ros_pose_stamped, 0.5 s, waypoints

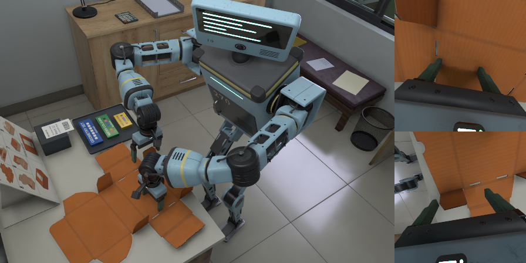R 461 -117 59, 10 0 -99, 99 0 10, 109. L 560 53 15, 1 0 -100, 0 -100 0, 83. Base. Camera 955 610 1081, -52 -48 -71, -73 68 8
right_pose: {position: {x: 0.4611, y: -0.1175, z: 0.0586}, orientation: {x: 0.705, y: 0.707, z: 0.035, w: 0.036}}
right_gripper: {position: 0.1094}
left_pose: {position: {x: 0.5602, y: 0.0532, z: 0.0147}, orientation: {x: -1.000, y: -0.002, z: -0.004, w: 0.000}}
left_gripper: {position: 0.0834}
base: {forward: 0.0000, left: 0.0000, turn_left: 0.000}

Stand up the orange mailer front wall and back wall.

right_pose: {position: {x: 0.4971, y: -0.1177, z: 0.0849}, orientation: {x: 0.706, y: 0.707, z: 0.034, w: 0.035}}
left_pose: {position: {x: 0.5601, y: 0.0536, z: -0.0063}, orientation: {x: -1.000, y: -0.003, z: -0.003, w: 0.002}}
left_gripper: {position: 0.0840}
